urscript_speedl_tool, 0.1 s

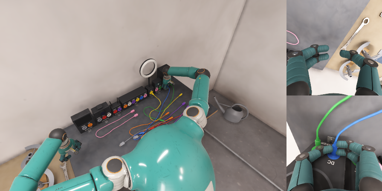R 166 955 1026, 8 96 26, -69 25 -68, 5, tips 0 -11 130, 12 12 130, -12 10 131. L -463 847 366, -11 99 6, -52 -1 -85, 24, tips 0 21 130, 12 -20 131, -12 -20 131. Base. Camera 994, -4 72 69, 100 6 0

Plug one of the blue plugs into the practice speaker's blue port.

speedl(in_tool([0.015, 0.005, -0.004, 0.00, 0.00, 0.00]), a=5) # right
rq_move(255) # right
set_thumb([0.000, -0.069, 0.055]) # right
set_index([0.000, 0.059, 0.035]) # right
set_middle([0.000, 0.069, 0.040]) # right
speedl(in_tool([0.000, 0.000, 0.000, 0.00, 0.00, 0.00]), a=5) # left
rq_move(205) # left
set_thumb([0.000, 0.000, 0.000]) # left
set_index([0.000, 0.000, 0.000]) # left
set_middle([0.000, 0.000, 0.000]) # left
set_base([0.000, 0.000, 0.00])
